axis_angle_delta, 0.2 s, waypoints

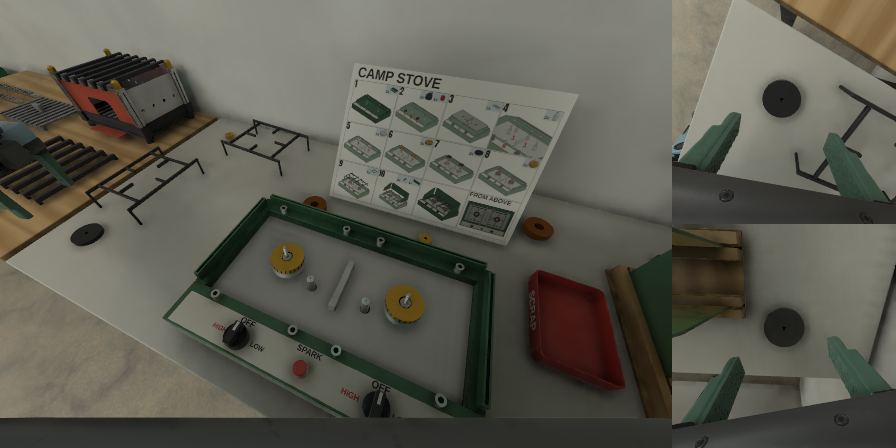R 464 -678 968, -1 0 -100, 99 -14 -1, 82. L 552 560 981, 0 0 -100, 99 -16 0, 82. Base. Head 0 49. Camera 188 0 1318, 65 0 -76, 0 -100 0

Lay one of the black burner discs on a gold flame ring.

right position: 0.0 -0.1 -1.6; rotation: -0.81 -0.47 0.35 0.4
left position: 0.0 0.0 0.0
base: 0.0 0.0 0.0
head: 0.1 0.0
